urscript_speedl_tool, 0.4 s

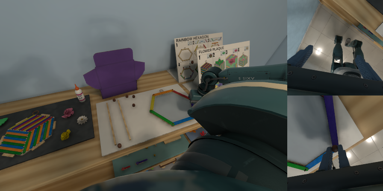R 268 471 403, 0 100 0, 100 0 -8, 16. L -327 193 -44, 0 100 0, 75 0 66, 110. Base. Head -41 42. Camera 524, 0 67 74, 100 0 0

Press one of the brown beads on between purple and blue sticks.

speedl(in_tool([-0.019, 0.001, 0.000, 0.00, 0.00, 0.00]), a=5) # right
rq_move(255) # right
speedl(in_tool([0.000, 0.000, 0.000, 0.00, 0.00, 0.00]), a=5) # left
rq_move(0) # left
set_base([0.000, 0.000, 0.000])
set_head([0.00, 0.00])
